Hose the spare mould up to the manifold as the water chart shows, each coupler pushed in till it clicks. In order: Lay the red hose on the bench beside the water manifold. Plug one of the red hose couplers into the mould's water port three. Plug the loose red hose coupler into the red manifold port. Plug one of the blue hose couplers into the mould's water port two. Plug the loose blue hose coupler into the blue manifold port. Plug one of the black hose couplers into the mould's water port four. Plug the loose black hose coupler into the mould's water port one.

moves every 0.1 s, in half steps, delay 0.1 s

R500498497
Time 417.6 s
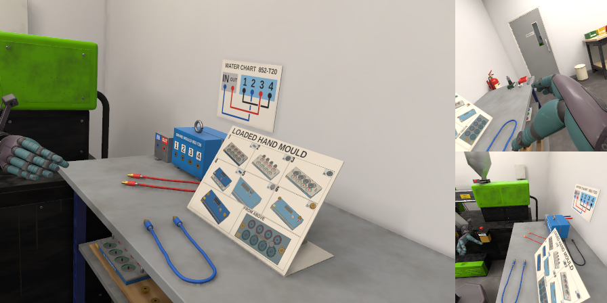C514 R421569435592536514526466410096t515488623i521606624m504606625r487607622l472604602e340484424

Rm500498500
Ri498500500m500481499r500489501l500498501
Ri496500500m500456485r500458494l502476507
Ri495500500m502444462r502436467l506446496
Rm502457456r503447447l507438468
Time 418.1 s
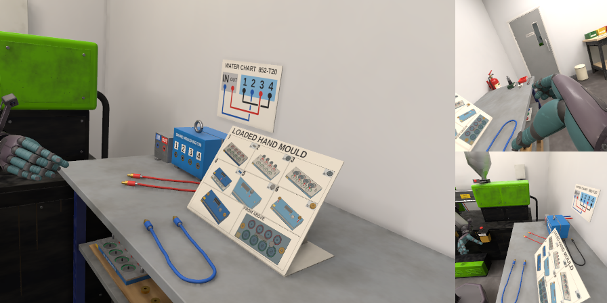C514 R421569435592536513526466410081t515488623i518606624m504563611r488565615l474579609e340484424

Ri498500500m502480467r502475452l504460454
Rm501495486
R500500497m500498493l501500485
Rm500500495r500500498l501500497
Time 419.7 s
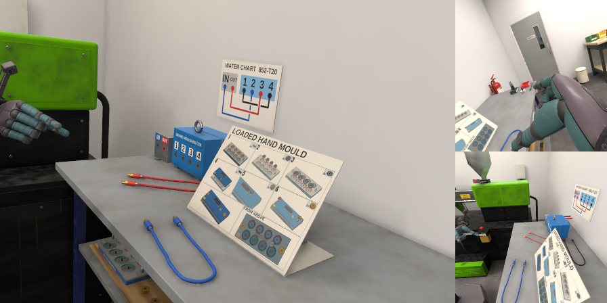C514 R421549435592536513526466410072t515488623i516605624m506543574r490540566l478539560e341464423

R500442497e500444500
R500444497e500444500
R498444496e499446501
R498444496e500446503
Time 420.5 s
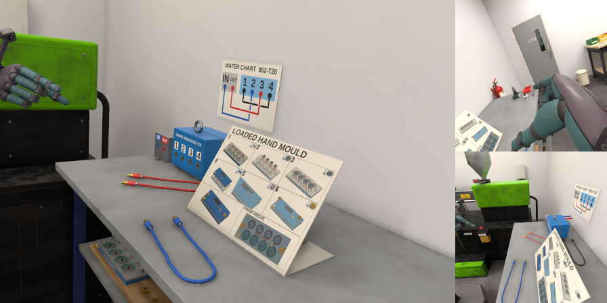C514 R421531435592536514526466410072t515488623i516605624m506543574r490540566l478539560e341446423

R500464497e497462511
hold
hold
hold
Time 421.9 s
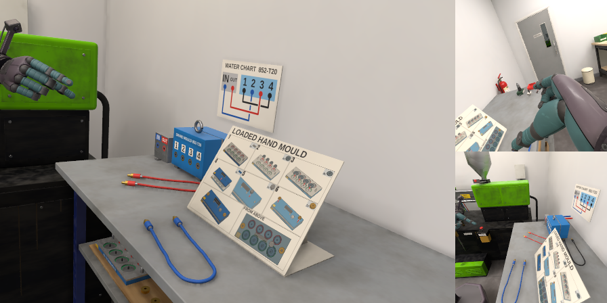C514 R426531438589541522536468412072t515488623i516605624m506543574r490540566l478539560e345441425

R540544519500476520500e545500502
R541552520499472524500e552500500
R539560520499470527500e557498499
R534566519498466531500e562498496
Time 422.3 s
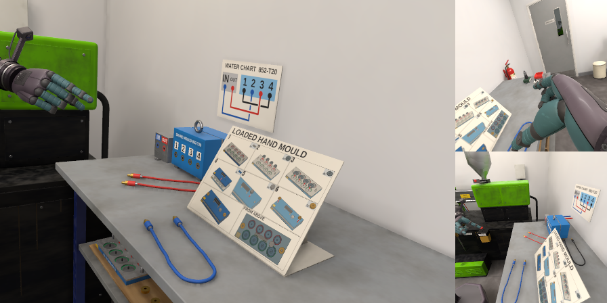C514 R432539442579551534552473419072t515488623i516605624m506543574r490540566l478539560e353441425

R529572516498466534500e565498493
R523574514494464536500e568498490
R514576511490460537500e570500487
R510572507484458534500e572502486
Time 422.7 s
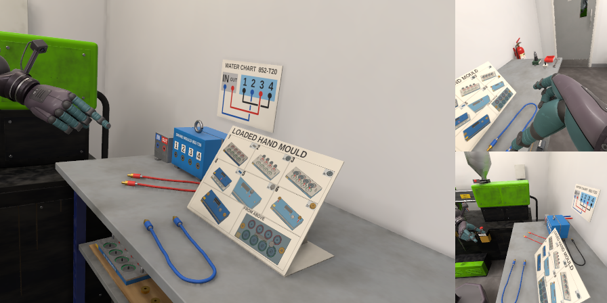C514 R436552446561565546570483431072t515488623i516605624m506543574r490540566l478539560e363441425

R503568503478454529500e570504484
R501560501472450523500e569506483
R501552501468442513500e568510484
R500544503462436505500e563512486
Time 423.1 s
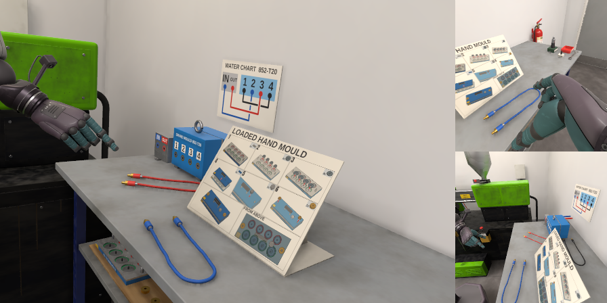C514 R436563447538579548588486455072t515488623i516605624m506543574r490540566l478539560e374442422

R500536506460430495500e562516487
R496530513459424485500e561518489
R492526517460420478500e561522489
R486522520464416474500e559522487
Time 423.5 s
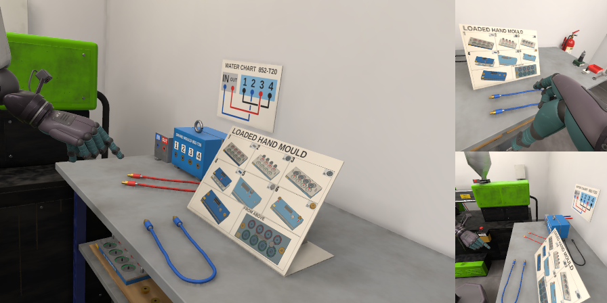C514 R435569449524588541597475497072t515488623i516605624m506543574r490540566l478539560e384445420

R476520522467414471500e558524486
R468518525474412469500e559524485
R458516526481414471500e560526480
R452514527490416473500e560526477
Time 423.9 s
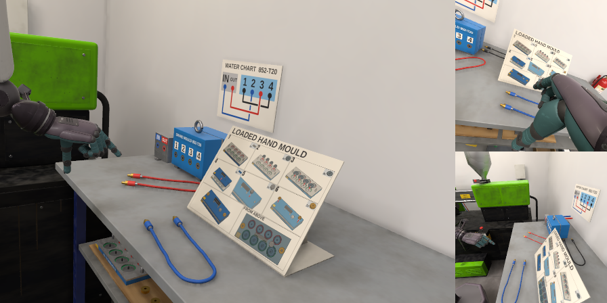C514 R431572453520591536581464545072t515488623i516605624m506543574r490540566l478539560e393449418

R448508525497422480500e560524472
R451504522504426487500e559522468
R454498519510434496500e557518461
R459496514514440505500e554516458
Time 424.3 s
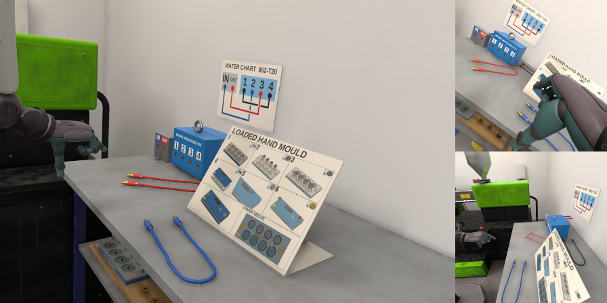C514 R423573457512590543553458574072t515488623i516605624m506543574r490540566l478539560e402452414

R468494505516448512500e553514454
R477494495512454520500e548510449
R488494483508460524500e545508444
R499496472503464525500e541506443
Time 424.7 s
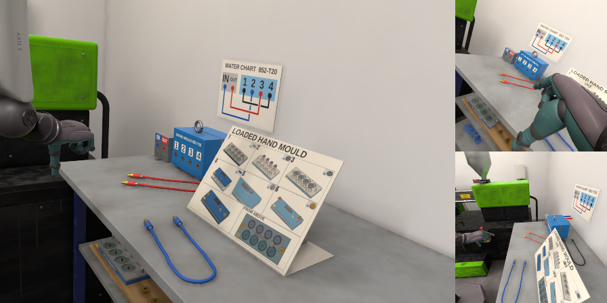C514 R418572458493587549535456582072t515488623i516605624m506543574r490540566l478539560e410454406

R508500460498468526500e538504443
R513504452492472526500e534504444
R519508443486476523500e530500443
R523510436483478520500e527502446
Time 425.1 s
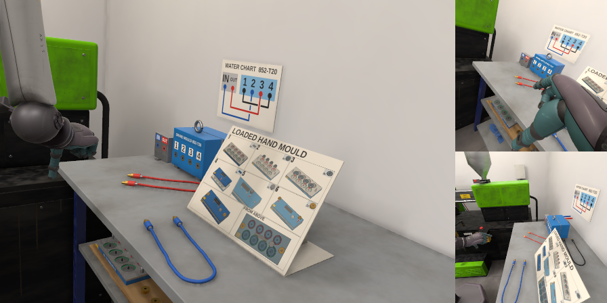C514 R419573451473585544527462589072t515488623i516605624m506543574r490540566l478539560e415454397

R527512429481482517500e523502447
R528514424479484513500e520502450
R529516423478486512500e517502453
R531516422478488509500e515502456
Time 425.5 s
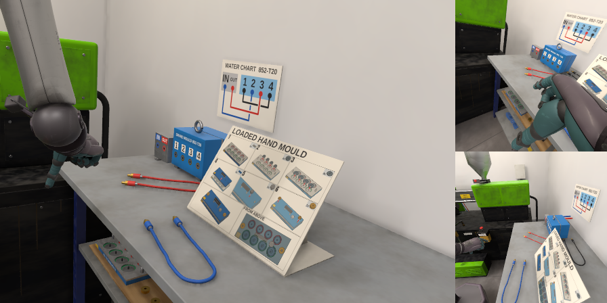C514 R423575440462587532521474594072t515488623i516605624m506543574r490540566l478539560e419454389

R529516423476490508500e513502457
R529516426478492506500e512502462
R528514430479494505500e509502464
R527512434480494503500e508502469
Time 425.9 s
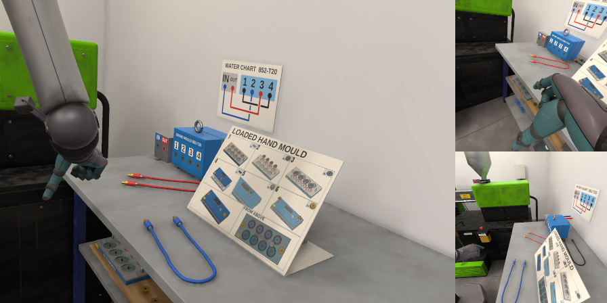C514 R428578428457588519517487598072t515488623i516605624m506543574r490540566l478539560e421455382

R524512440482496502500e505500474
R521510446483498500500e505500477
R517508453486498500500e504500482
R513506463489498500500e503500486
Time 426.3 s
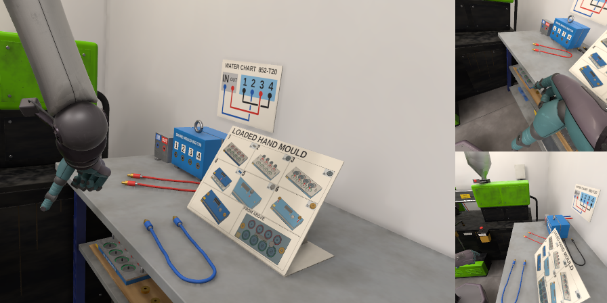C514 R432580418456589510516496599072t515488623i516605624m506543574r490540566l478539560e422455378

R509504473492498500500e501500490
R505502483e501500493
R504500490497500500500
hold
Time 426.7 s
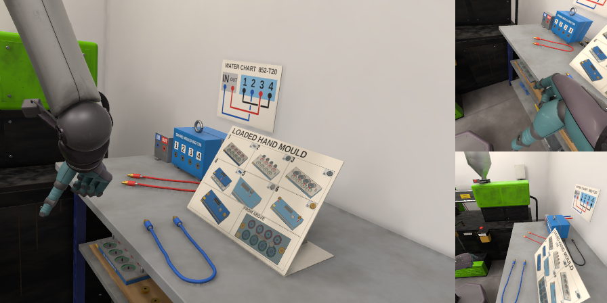C514 R433581415456590507515500599072t515488623i516605624m506543574r490540566l478539560e422455376

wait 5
R496498499
hold
hold
hold
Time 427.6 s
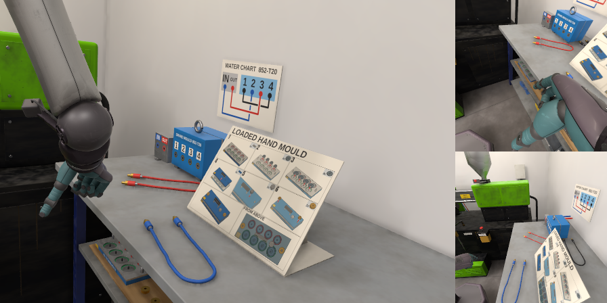C514 R433581415456590506515500599072t515488623i516605624m506543574r490540566l478539560e422455376

hold
B505503501
B513508503
B524515505
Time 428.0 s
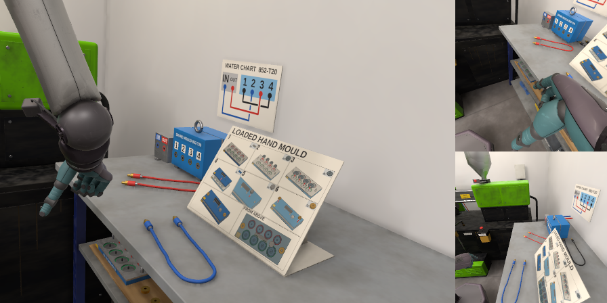C514 R434580416456590507515500599072t515488623i516605624m506543574r490540566l478539560e423455379

B533520507
B541525509
B547529511
B552533512
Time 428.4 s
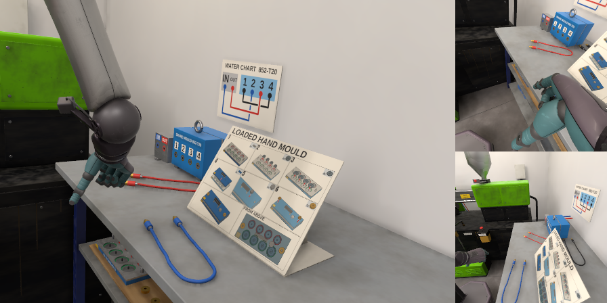C514 R442581436456590505512500599072t515488623i516605624m506543574r490540566l478539560e432455398

B556535512
B557536512
B557535512
B556534513
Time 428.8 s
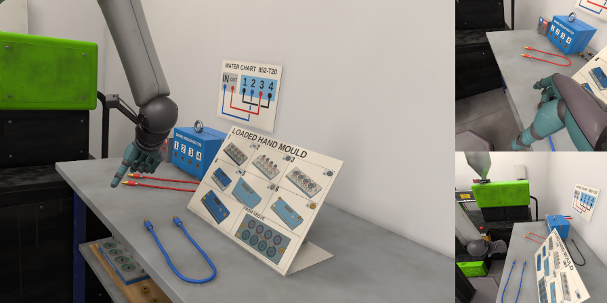C514 R453581466456589504509500600072t515488623i516605624m506543574r490540566l478539560e444455427

B553533512
B548530511
B541526509
B534521508
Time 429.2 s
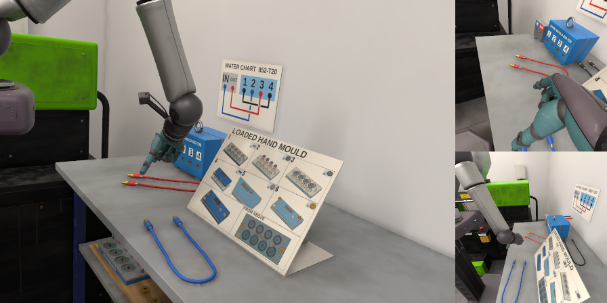C514 R461581491455590502505501600072t515488623i516605624m506543574r490540566l478539560e453455452

B525515505
B516509503
B507505502
B503508502
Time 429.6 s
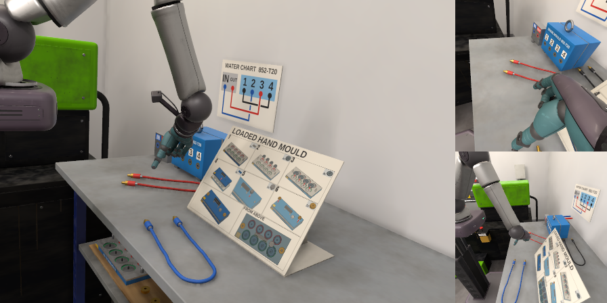C514 R463581500455590501504500600072t515488623i516605624m506543574r490540566l478539560e456454461

B505518503
B511532504
B515544506
B518553508
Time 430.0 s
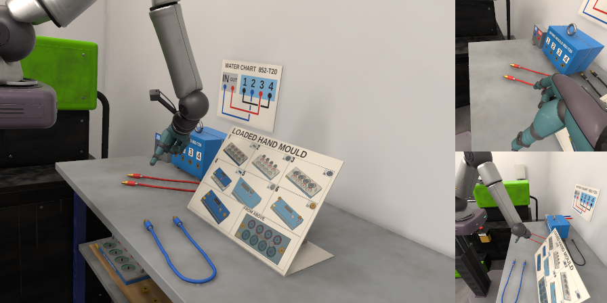C514 R459581513455589501503500600072t515488623i516605624m506543574r490540566l478539560e452455474

B520558509
B520559508
B519557508
B516551508
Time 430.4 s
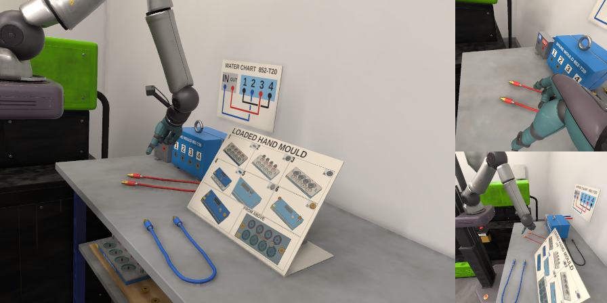C514 R449581540455590500501500600072t515488623i516605624m506543574r490540566l478539560e443455501

B514542507
B510531504
B506518502
hold
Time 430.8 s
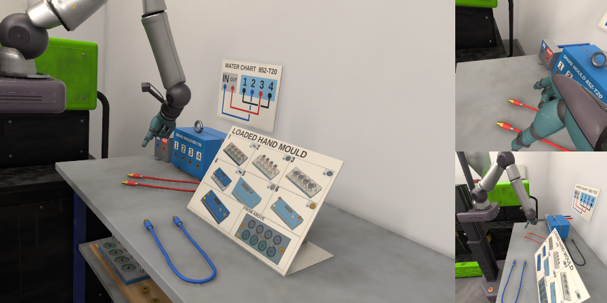C514 R442581556456590499499501600072t515488623i516605624m506543574r490540566l478539560e438455516

hold
hold
hold
hold
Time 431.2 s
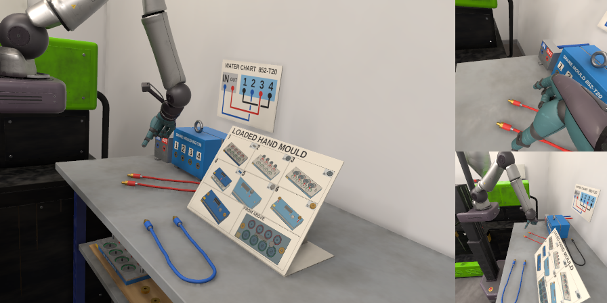C514 R443581555455590499499500600072t515488623i516605624m506543574r490540566l478539560e438455516

hold
hold
hold
R499504498t500503501i499497501
R498510497t500512501i499489501
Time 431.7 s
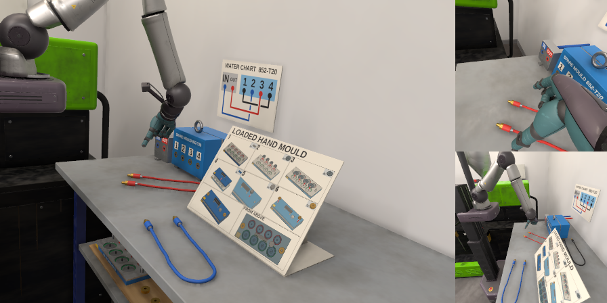C514 R443581555455590499499500600072t515488623i516605624m506543574r490540566l478539560e438455516

R496514498i500489501
R496516498500498500500t500513500i500487500
R496518498t500511500i500488500
R496520495t500513500i500487500
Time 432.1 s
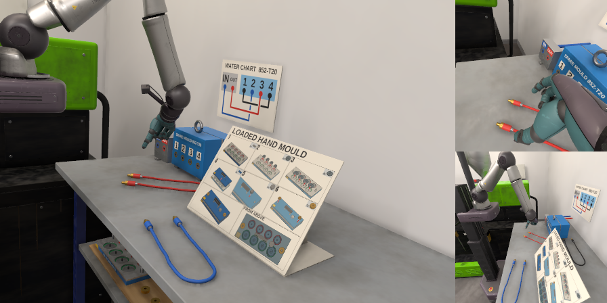C514 R442583555455589499499500600051t515502624i515591625m506543574r490540566l478539560e439457516

R496522495t500514500i500487500
R496524495t500512500i500488500
R495524496500498500500t500510500i500488500
R495526496t500509500i500489500
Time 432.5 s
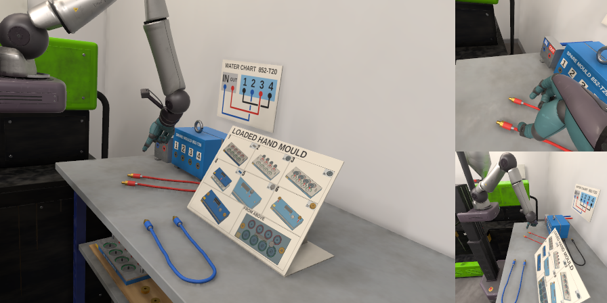C514 R442587555455589499498500600028t515517624i515575625m506543574r490540566l478539560e441460517

R495526496t500508500i500495500
R495528496t500502500i500496500
R496528495t500503500
R496530495500498500500t500503499i500495499l501500499
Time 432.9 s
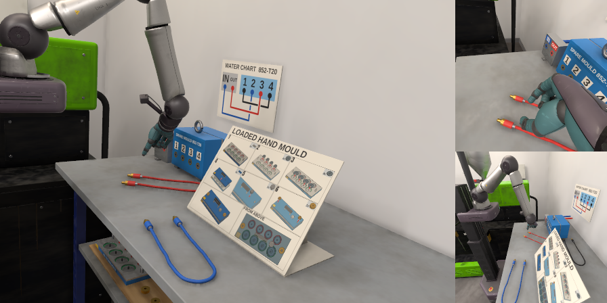C514 R441591554455589498497501600016t515524624i515568625m506543574r490540566l478539560e443463517

R495530496t501516496i502484495m500500498r500501498l501500498
R495530496t500505499i500495499m500501500r500501500l500500499
R495530496502498499500t501514496i502488496m500500498r500501498l500501498
R495528496t499493502i498510503m500500502r500500501l500500501
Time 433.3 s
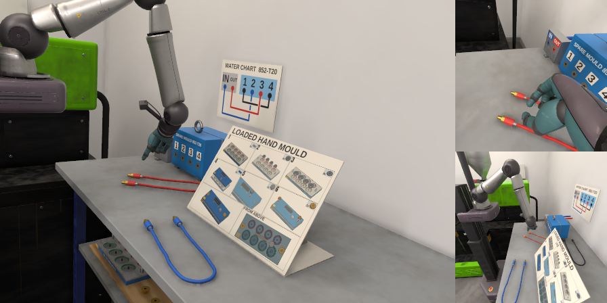C514 R441596554455589498496501600002t516534622i516558623m506544573r490541565l479539559e445468517

R496526495e514524495
R496524495499498498500e512522496
R496522495t500496501
R495522496i500501500
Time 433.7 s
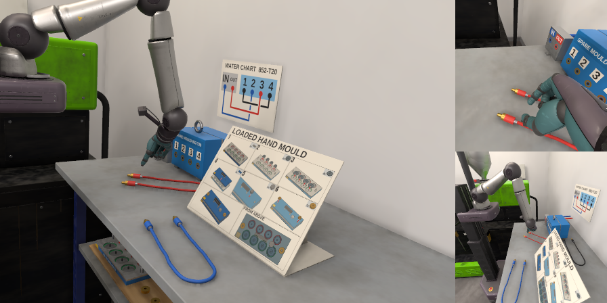C514 R441600553456590498495500600012t515528624i515566625m506544575r490540566l479539560e447471517

R496520498
R496520498
R496518498
R498516497500498500500
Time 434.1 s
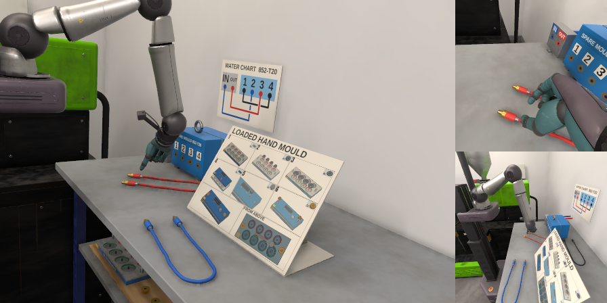C514 R440604553456590497495501600012t515527624i515566625m506544575r490540566l479539560e449474517

hold
hold
hold
hold
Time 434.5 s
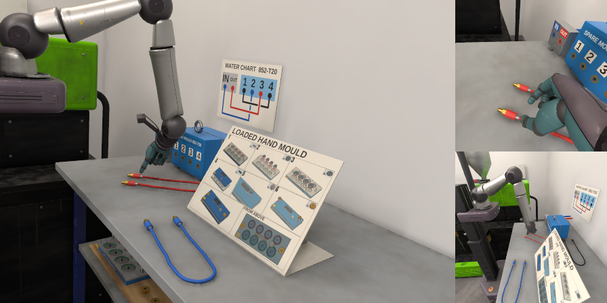C514 R440605553456590497494501600012t515527624i515566625m506544575r490540566l479539560e449475517

R489518496500502500500
R481536492
R477554490500504500500
R480560490
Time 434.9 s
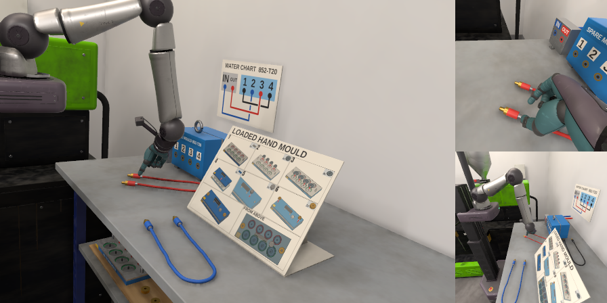C514 R438610552456590497495501600012t515527624i515566625m506544575r490540566l479539560e451479517

R487556492
R494546495
R496530498e510530490
Re506516491
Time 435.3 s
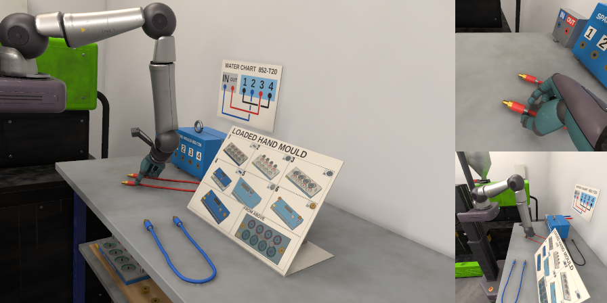C514 R437618552456590497496501600012t515527624i515566625m506544575r490540566l479539560e453486516

hold
R499500498
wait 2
R499502498
R499504498
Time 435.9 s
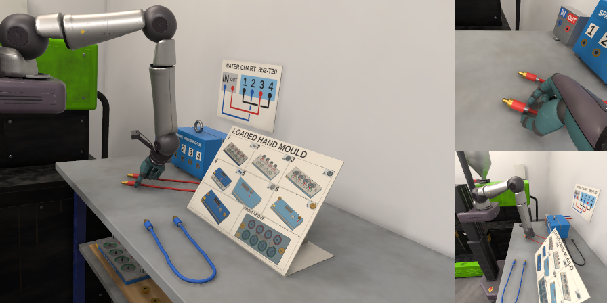C514 R437619551456590498496501600012t515527624i515566625m506544575r490540566l479539560e453487515

R499506498
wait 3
Rt500505500i500496500
R497504500
Ri500495500
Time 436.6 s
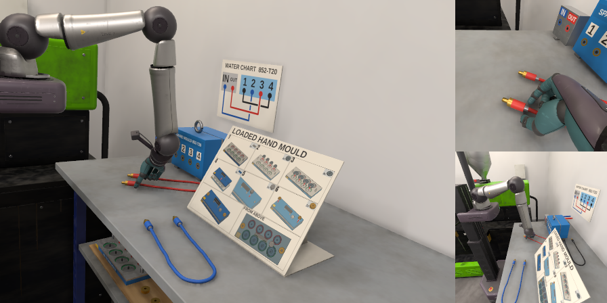C514 R437619551456590498496501600011t516528624i515565625m506544575r490540566l479539560e453488515

Rt499505500i500494500
Rt499504500
R496504495500500500500t499504500i500494500
Rt500505500i501492500
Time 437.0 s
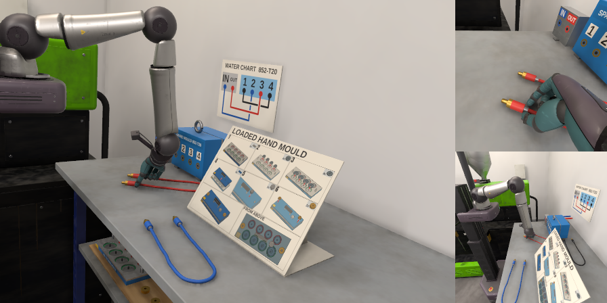C514 R437619552456590498496500600004t515534625i515561626m506543575r490540566l479539560e453488515

Rt500505500i501492500
Rt500505500i502490499
Rt500507498i502488496m500500499
R495500496t501518493i504477491m500500497r500500498l500500498
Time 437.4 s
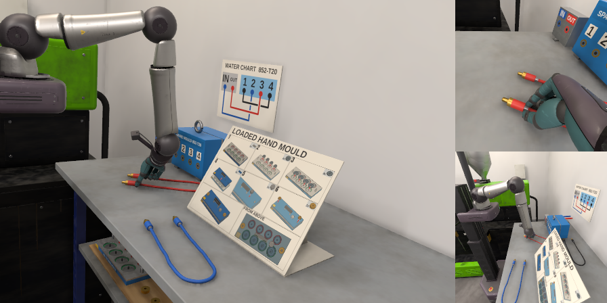C514 R437619552456590498496500600000t516537625i516558627m506543575r490540566l479539560e453488515

R490476500500506500500t503528488i506466485r500500497l501500497
R482450503500512500500t503530486i507464483m500500497
R472438509500526500500t503527489i506468486m500500497r500500497l501501497
R462442509500538500500t501519493i504477491m500500497r500500497
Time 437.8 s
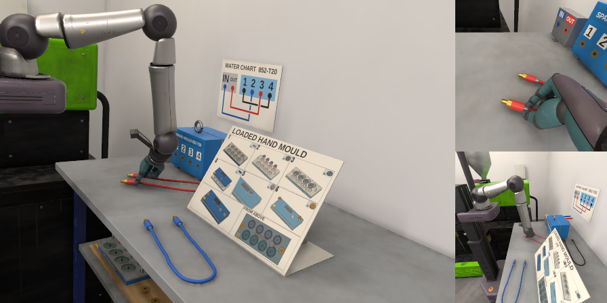C514 R435615552456590500500500600000t515537625i516556627m506544571r490540563l479539557e452482513

R456460508500546500500t501516495i503481493m500500497l501500498
R454472509498550501500m500500497r500500497l500500498
R454482509498550501500m500500497l500500498
R453488511498550501500m500500497r500501497l500500498
